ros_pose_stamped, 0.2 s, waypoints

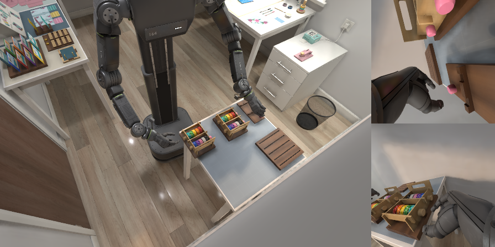R 421 -88 52, -13 85 -50, 99 15 0, 21, tips 12 16 104, 13 62 106, 6 36 62, -8 34 56, -18 33 50. L 460 437 59, 32 76 -57, -92 38 0, 17, tips 13 -18 105, 13 -60 105, 6 -37 62, -8 -34 55, -18 -33 50. Base. Camera 903 -245 986, -49 22 -84, 39 92 1
right_pose: {position: {x: 0.4209, y: -0.0884, z: 0.0522}, orientation: {x: -0.567, y: -0.656, z: -0.325, w: 0.377}}
right_gripper: {position: 0.0212}
right_thumb: {thumb_x: 0.0121, thumb_y: 0.0156, thumb_z: 0.1044}
right_index: {index_x: 0.0131, index_y: 0.0624, index_z: 0.1055}
right_middle: {middle_x: 0.0056, middle_y: 0.0364, middle_z: 0.0624}
right_ring: {ring_x: -0.0083, ring_y: 0.0338, ring_z: 0.0558}
right_little: {little_x: -0.0181, little_y: 0.0328, little_z: 0.0504}
left_pose: {position: {x: 0.4603, y: 0.4365, z: 0.0592}, orientation: {x: -0.493, y: 0.738, z: 0.255, w: 0.385}}
left_gripper: {position: 0.0173}
left_thumb: {thumb_x: 0.0127, thumb_y: -0.0184, thumb_z: 0.1047}
left_index: {index_x: 0.0126, index_y: -0.0600, index_z: 0.1050}
left_middle: {middle_x: 0.0057, middle_y: -0.0367, middle_z: 0.0618}
left_ring: {ring_x: -0.0080, ring_y: -0.0336, ring_z: 0.0551}
left_little: {little_x: -0.0179, little_y: -0.0329, little_z: 0.0501}
base: {forward: 0.0000, left: 0.0000, turn_left: 0.000}

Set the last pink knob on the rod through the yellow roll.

right_pose: {position: {x: 0.4208, y: -0.0886, z: 0.0522}, orientation: {x: -0.566, y: -0.656, z: -0.326, w: 0.378}}
right_gripper: {position: 0.0213}
right_thumb: {thumb_x: 0.0125, thumb_y: 0.0153, thumb_z: 0.1045}
right_index: {index_x: 0.0129, index_y: 0.0625, index_z: 0.1052}
right_middle: {middle_x: 0.0055, middle_y: 0.0365, middle_z: 0.0617}
right_ring: {ring_x: -0.0083, ring_y: 0.0338, ring_z: 0.0555}
right_little: {little_x: -0.0178, little_y: 0.0334, little_z: 0.0500}
left_pose: {position: {x: 0.4597, y: 0.4381, z: 0.0388}, orientation: {x: -0.493, y: 0.738, z: 0.255, w: 0.384}}
left_thumb: {thumb_x: 0.0128, thumb_y: -0.0184, thumb_z: 0.1048}
left_index: {index_x: 0.0131, index_y: -0.0593, index_z: 0.1050}
left_middle: {middle_x: 0.0057, middle_y: -0.0367, middle_z: 0.0619}
left_ring: {ring_x: -0.0081, ring_y: -0.0336, ring_z: 0.0545}
left_little: {little_x: -0.0178, little_y: -0.0330, little_z: 0.0501}
base: {forward: 0.0001, left: 0.0000, turn_left: 0.000}
